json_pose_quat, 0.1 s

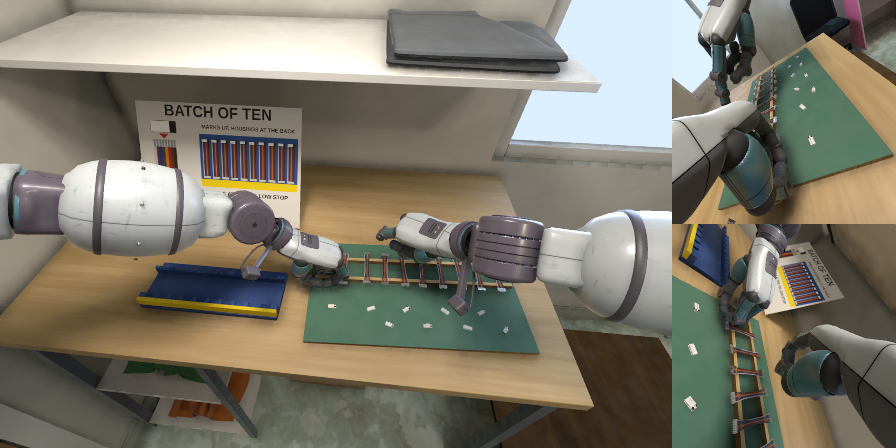R 642 -168 97, 40 -14 -90, 65 74 17, 0, tips 45 96 117, 41 136 150, 7 49 80. L 618 27 8, 2 -7 -100, -13 99 -7, 0, tips 24 -47 132, 28 -64 134, 9 -55 84. Base. Head 0 46. Camera 203 0 630, 70 0 -72, 0 -100 0
{"right": {"position": [0.642, -0.168, 0.097], "rotation": [0.219, 0.359, 0.907, 0.007], "gripper": 0.000, "thumb": [0.045, 0.096, 0.117], "index": [0.041, 0.136, 0.150], "middle": [0.007, 0.049, 0.080]}, "left": {"position": [0.618, 0.027, 0.008], "rotation": [0.006, -0.067, 0.997, -0.034], "gripper": 0.000, "thumb": [0.024, -0.047, 0.132], "index": [0.028, -0.064, 0.134], "middle": [0.009, -0.055, 0.084]}, "base": [0.000, 0.000, 0.000], "head": [-0.001, 0.798]}

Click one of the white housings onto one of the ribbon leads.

{"left": {"position": [0.634, 0.025, 0.008], "rotation": [0.007, -0.055, 0.998, -0.032], "thumb": [0.024, -0.048, 0.132], "middle": [0.009, -0.055, 0.085]}}
